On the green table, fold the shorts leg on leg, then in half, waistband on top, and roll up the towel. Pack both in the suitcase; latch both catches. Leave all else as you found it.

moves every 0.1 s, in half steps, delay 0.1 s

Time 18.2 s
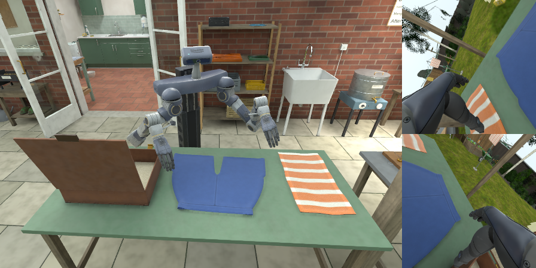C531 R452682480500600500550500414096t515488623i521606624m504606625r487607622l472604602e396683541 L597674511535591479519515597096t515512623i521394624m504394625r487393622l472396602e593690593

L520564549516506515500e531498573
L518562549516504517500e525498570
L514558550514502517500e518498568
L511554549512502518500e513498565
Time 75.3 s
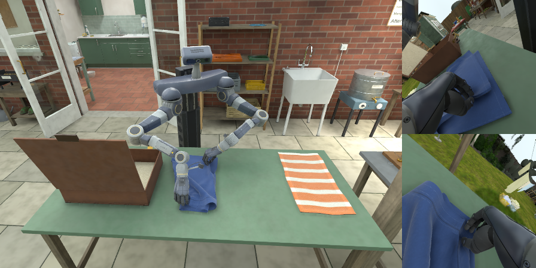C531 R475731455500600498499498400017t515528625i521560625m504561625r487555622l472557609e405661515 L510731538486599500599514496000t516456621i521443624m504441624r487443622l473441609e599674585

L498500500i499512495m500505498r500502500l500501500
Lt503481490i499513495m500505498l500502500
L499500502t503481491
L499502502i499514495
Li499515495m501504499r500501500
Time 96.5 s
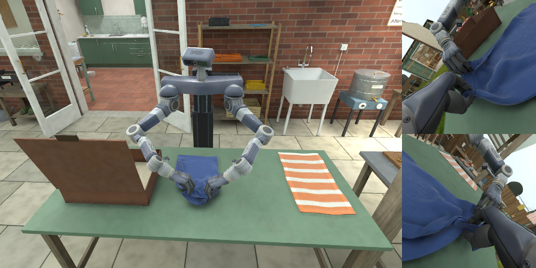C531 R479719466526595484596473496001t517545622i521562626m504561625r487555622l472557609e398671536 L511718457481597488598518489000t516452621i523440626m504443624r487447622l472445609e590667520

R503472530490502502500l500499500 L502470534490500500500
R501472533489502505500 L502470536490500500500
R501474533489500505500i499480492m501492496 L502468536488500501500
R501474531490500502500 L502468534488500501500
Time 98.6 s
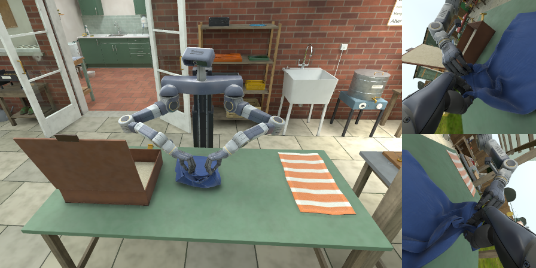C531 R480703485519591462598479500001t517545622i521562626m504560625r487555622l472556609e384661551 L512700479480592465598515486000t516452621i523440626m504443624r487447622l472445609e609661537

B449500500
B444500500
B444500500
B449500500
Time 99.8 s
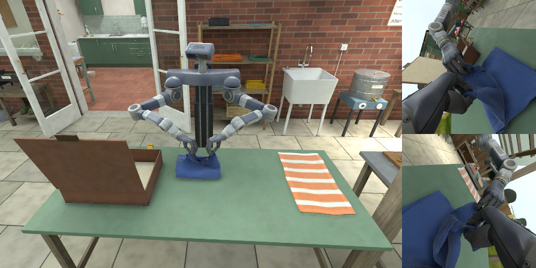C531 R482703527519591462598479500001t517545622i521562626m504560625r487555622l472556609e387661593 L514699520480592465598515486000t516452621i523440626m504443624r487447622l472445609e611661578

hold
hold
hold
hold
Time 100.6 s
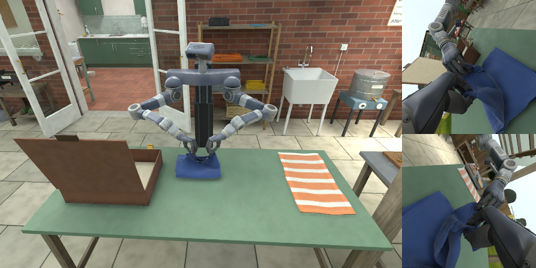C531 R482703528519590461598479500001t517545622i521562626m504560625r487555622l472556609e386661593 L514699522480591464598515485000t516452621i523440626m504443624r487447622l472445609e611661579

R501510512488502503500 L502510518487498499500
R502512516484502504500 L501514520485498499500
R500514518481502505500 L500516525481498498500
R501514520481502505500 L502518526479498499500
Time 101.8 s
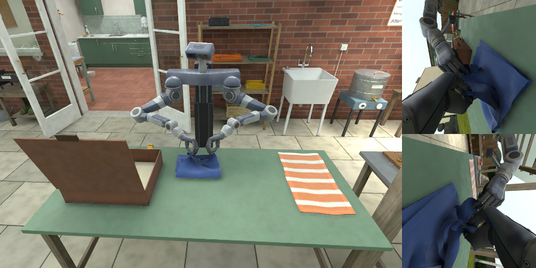C531 R482712536510569429599488502001t517545622i521561626m504560625r487555622l472556609e385677610 L515710534485570430599506485000t515452621i520440626m504443624r487447622l472445609e618673598

R500518516482504504500 L501524522483498498500
R500520516482504504500 L501526522481498498500
R502518516484502504500 L501524522482498500500
R502518516484502502500 L501524520484498500500
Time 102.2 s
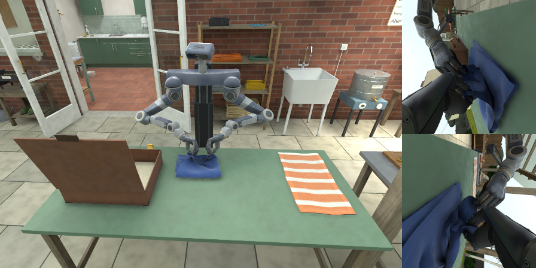C531 R482716539506560420600491501001t517545622i521561626m504560625r487555622l472556609e389688622 L515715539487560421599503486000t515452621i520440626m504443624r487447622l472446609e615685610

R501518514484504502500 L500524518485498499500
R501516512488504503500 L502520516487498499500
R500512510490502502500 L501516514489498498500
R502508508492500502500 L500512510494500499500
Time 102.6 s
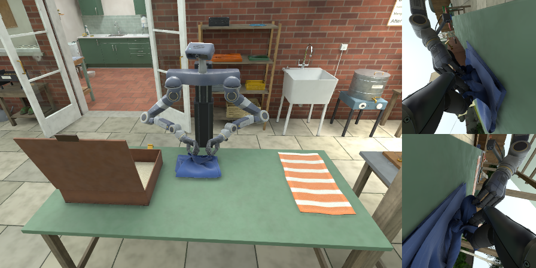C531 R482720542504550414600493500001t517545622i521561626m504560625r487555622l472556609e395695633 L515720542488550414599501487000t515452621i520440626m504443624r487447622l472446609e612692623

R501504506496500501500 L500506508496500499500
hold
L499500502
hold
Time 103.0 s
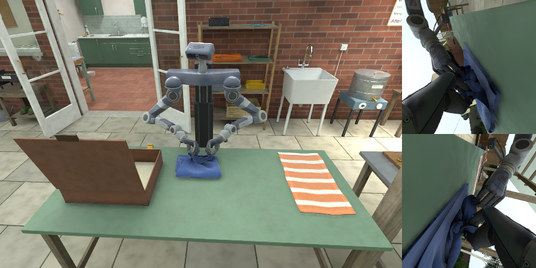C531 R483721543503547412600494500001t517545622i521561626m504560625r487555622l472556609e396697636 L515721544489547412599500487000t515452621i520440626m504444624r487447622l472446609e610693627

L500500502
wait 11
R500500502498500500500t501520490i499482493 Lt503484492i500518493m500505498l500499500
R499500502t499508497i499488496m500495498r500501500l500502500 Lt501495498i500511496m500503499r500497500l500497500
R497500503t498493502i499497499m500499500r500505500l500506500 L502500501t500510503i500502499m500498501r500493500l500494500
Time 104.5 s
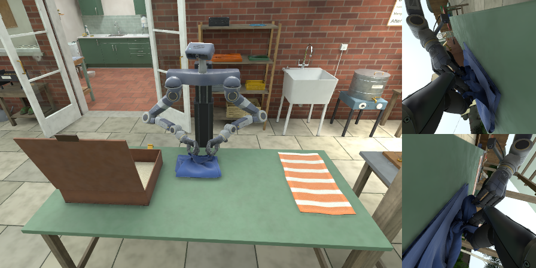C531 R483721543503547412600494500001t517545622i521561626m504560625r487555622l472556609e396697637 L515721544489547413599500487000t515452621i521440626m504443624r487447622l472446609e610693627

R497500503t498491502i499497499m500498500r501504500l501505500 L505500503t499512503m500499501r500495500
R497500503t498485502i500503499m500504500r501508499l501507500 L505500503t500518503i500496499m501493501r500492500l500493500
R495500503i500503500m500503500r500503500l500504500 L505498503t500511502i500497500m500496501r500497500l500496500
R493500504t500489500i500508500m500508500r500507500l500508500 L505500505t500509501i500493500m500493500r500492500l500492500
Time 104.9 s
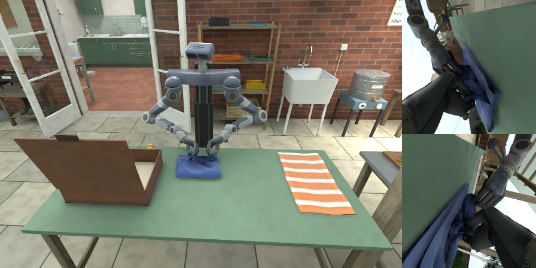C531 R482721543503546411600494500009t515535624i521559625m504560625r488560622l473562609e396696637 L516722544489547413599500487008t515464624i521441625m504441625r487441622l472439609e611693628

R493500506t500498500i500503500m500502500r500502500l500503500 L505500505t500501500i500498500m500498500r500498500l500497500
R493500506t500495500i500507500m500507500r500508500l500508500 L507500504t500505500i500494501m500494500r500493500l500493500
R491500506t501500500i500502500m500502500r500503500l500502500 L507500504t500501500i500498500m500498500r500498500l500498500
R491500506t500494500i500507500m500508500r500508500l500508500 L507500504t500507500i500493500m500493500r500493500l500493500
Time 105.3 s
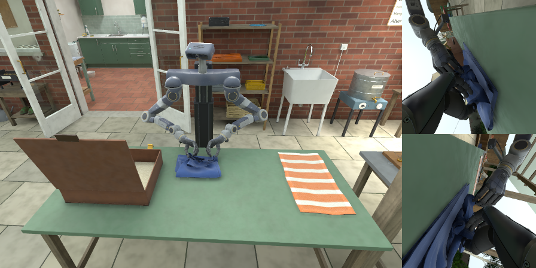C531 R480721544503546411600494500024t515527625i521566625m504566625r488566622l473568609e394694638 L517722544489547412599500487021t515471624i521435625m504435626r487435622l472433609e612691628

R493500506t500498500i500502500m500502500r500502500l500501500 L506500507t500502500i500498500m500498500r500498500l500499500
R494500508t500492500i500508500m500507500r500507500l500508500 L506500507t500507500i500493500m500493500r500493500l500493500
R494498508t500498500i500502500m500502500r500502500l500501500 L506500507t500502500i500498500m500498500r500498500l500499500
R494498508t500493500i500507500m500507500r500507500l500507500 L506498507t500507500i500493500m500493500r500493500l500493500
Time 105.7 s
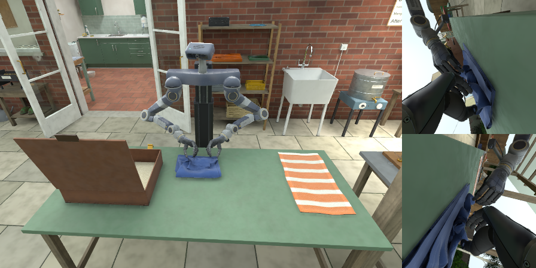C531 R479721545503547412600494500034t515522625i521572625m504572625r488572622l472574609e393693640 L519722545489547412599500487031t515476625i521430626m504430626r487430622l472428609e613690630

R494498510502500500500t500499500i500501500m500501500r500501500l500501500 L506498509t500501500i500499500m500499500r500499500l501500500
R495498515t500494500i500505500m500505500r500505500l500506500 L505498513502500501500t500506500i500494500m500494500r500494500l500494500
R497496521504500501500t500500499i500499500m499500500r500500499l500501500 L502494518504500501500t501500500i501500500m500500499r500500499l500499500
R496492526507500503500t500495500i500505500m500505500r500505500l500505500 L503492522506498501500t500506500i500495500m500495500r500495500l500494500
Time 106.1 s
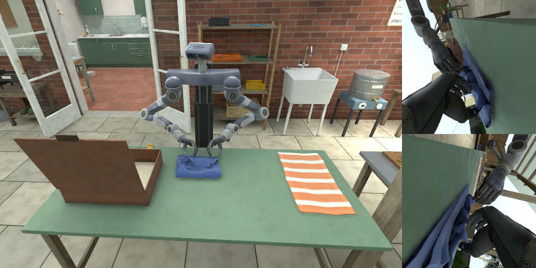C531 R477721547503547412600494500044t515518625i521577625m504576625r488577622l472579610e392691641 L520722547489548413599500487041t515481625i521425625m504425626r487425622l473424610e614688631

R496490528509498502500t500499500i500501500m500501500r500501500l500501500 L505492523509498502500t500500499i500501500m501500500r500500499l500499500
R497490530509498502500t500494500i500506500m500505500r500505500l500505500 L503490524509500502500t500506500i500495500m500495500r500494500l500495500
R497488530509498502500t500499500i500501500m500500499r500501500l500501500 L503488522511500502500t500501500i500499500m500499500r501500500l500499500
R496488526511500502500t500495500i500505500m500505500r500505500l500504500 L505488519513498501500t500506500i500494500m500495500r500494500l500495500
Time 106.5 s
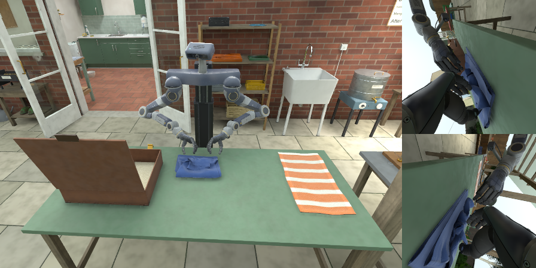C531 R476720553503552415600495501051t515514624i521580625m504580625r487580622l472583610e389687643 L521720552489553416599502488047t515484624i521423626m504422625r487422621l472419610e616685633

R496488519512500499500t500499500i501500500m500501500r500501500l500501500 L504488518513498501500t500501500i500499500m500499500r500500501l500498500
R495488514512500499500t500496500i500504500m500504500r500504500l500503500 L505486511513498501500t500505500i500495500m500495500r500495500l500496500
R493486506513500501500t500499500i500501500m500501500r500501500l501501500 L505484505513498501500t500501500i500499500m500499500r500499500l500499500
R494484499514500499500t500497500i500503500m500503500r500503500l501502500 L506486499513498501500t500503500i500497500m500497500r500496500l501498500
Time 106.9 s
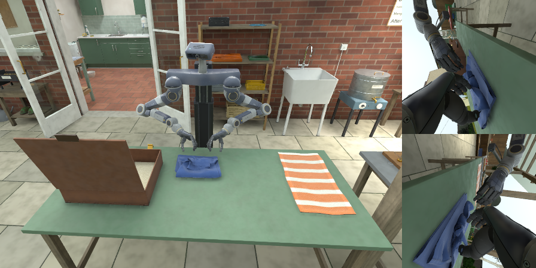C531 R475717557503560420600495501057t515511624i521583625m504583625r487584622l472586610e385682642 L522718556489561421599504490055t515488624i521418626m504418625r488418622l472415610e618681632

R493482497516500498500t500499500i500501500m500501500r500501500l501500500 L505484495515498501500t500501500i500499500m500499500r500499500l501500500
R492480494516502500500t500498500i500502500m500502500r500502500l500501500 L506480492518498500500t500502500i500498500m500498500r500498500l500498500e513476458
R492478492518502500500i500501500m500501500 L508476490518498500500t500501500i500499500m500499500l500500499
R491478490520504497500 L508476490520498499500t500502500i500498500m500498500r500498500l500498500
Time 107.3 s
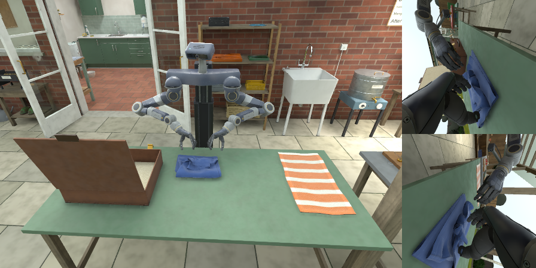C531 R474714557503569428600495499062t515509624i521585626m504585625r487586622l473588610e380674632 L523714555490570429599506492060t515491624i521416626m504416625r488415622l473413610e621676624

R491476488522504497500m500501500 L507474488522498499500t500501500i500499500m500499500r500499500l500500499
R491474488522504499500t500499500i500501500l500501500e488444449 L507474484522496499500t500502500i500499500m500499500r500499500l500498500
R492474485520504499500 L507474484520496499500i500499500m500499500
R494476485520504497500r500501500 L505474485520496499500r500499500
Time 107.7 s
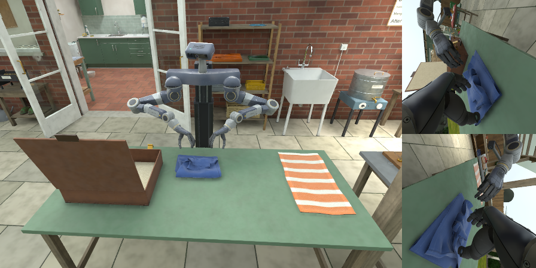C531 R472709554502580441600494496064t515508624i521586626m504587625r487587622l473589609e377662621 L525709552492581442600506495063t515492624i521414626m504414625r488414622l472412609e624666612

R494476485520504497500m500501500 L504474483520496499500m500499500
R494476485518504498500 L502476483518496500500t500501500i500499500m500499500r500499500
R498478484516506498500 L500478484516494500500l500499500
R500478482516508498500 L500478482515492501500
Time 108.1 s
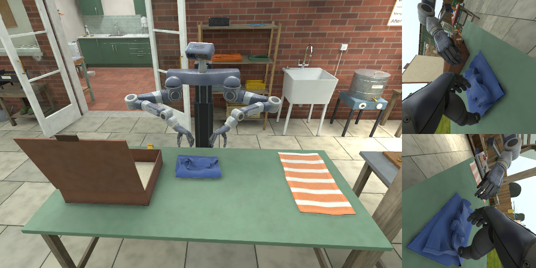C531 R471705551502588452600494492065t515507624i521587626m504587625r487588622l473589609e376651612 L526705549494588453600506498064t515493624i521414626m504413625r488413622l472411609e624657602

R499476480516510496500 L499476480515490501500
R498476476516514496500 L498476476515486503500
R498478472515516494500e508478473 L498476472515484503500
R499476469515518494500e508482473 L499476469515482505500
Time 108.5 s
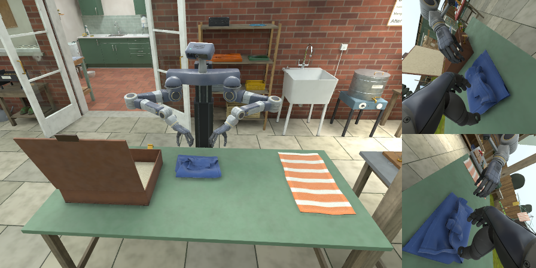C531 R470699546501594465598493483065t515507624i521587626m504587625r487588622l473589609e378647606 L525699544496594466599507508065t515493624i521413626m504413625r488412622l473411609e623653596

R499474467515520494500e508486473 L499476467515480505500
R499476467515522494500e508486473 L499478467515478505500
R499478467513522493500 L499478467515478505500
R499480469513522493500 L499480469514478505500
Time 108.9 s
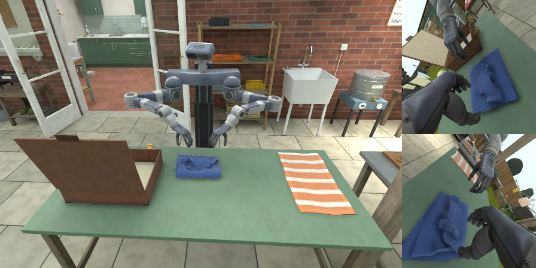C531 R470694539501597477594492467065t515507624i521587626m504587625r487588622l473589609e380643601 L525694536497597477597508524065t515494624i521413626m504413625r488412622l473411609e620649589

R499482471511520495500 L499482471511480504500
R498484476509518496500e509480484 L498482476509482504500
R497486480507516496500 L499486480509484504500e492484485
R498488484505512497500 L500490484507490503500e491486486
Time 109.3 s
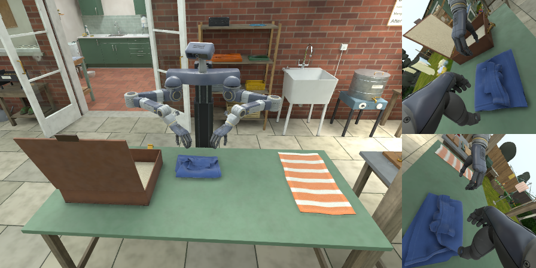C531 R470691533502599486587491452065t515507624i521587626m504587625r487588622l473589609e382640596 L525690530497599486591509539065t515494624i521413626m504413625r488412622l473411609e618647585

R500492490503506497500 L500492490502494501500
R499496496502504500500 L499496496500496500500
L500498500500498500500
hold
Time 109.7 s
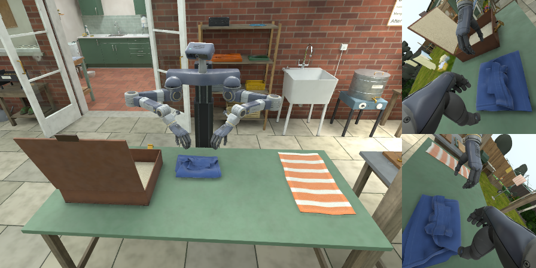C531 R469689530503599489584492446065t515507624i521587626m504587625r487588622l473589609e383638595 L525689527496599489589508545065t515494624i521413626m504413625r488412622l473411609e617644583

hold
R502502500500498500500t500501500r500498500l500499500 L498502500500502500500r500502500l500502500
R503506495498496499500t501506500i500497500m500498500r500495500l500496500 L495506497498504500500t501494500i500502500m500502500r500505500l500504500
R504510491496492499500t500503500m500497500r500497500l500499500 L492510494496506501500t500497500i500503500m500503500r500503500l500501500
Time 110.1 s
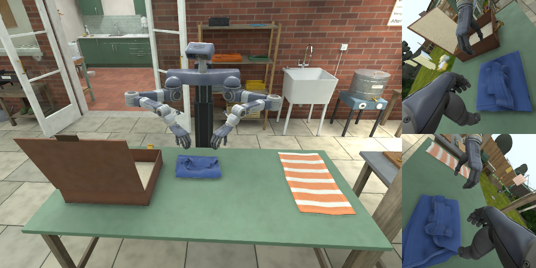C531 R470689529503599489584492447065t515507624i521587626m504587625r487587622l473587610e383638595 L524689527496599490589508545065t515493624i521413626m504413625r488413622l473413610e617645583

R505514486496490499500t500506500m500498500r500495500l499498499 L489514490497510503500t500495500i500504500m500505500r500505500l499499499
R509520484496488499500t501515499i500492500m500495500r500496500l499500498 L487520487495514503500t500496500i500504500m500505500l499497498
R510524481493486497500t500504500i500495500m500495500r500495500l499500498 L484524483493514504500t500496500i500504500m500505500r500505500l499501498
R510528479493484497500t500502500i500495500m500495500r500496500l500499499 L481528480493516504500t500496500i500505500m500505500r500504500l499503498
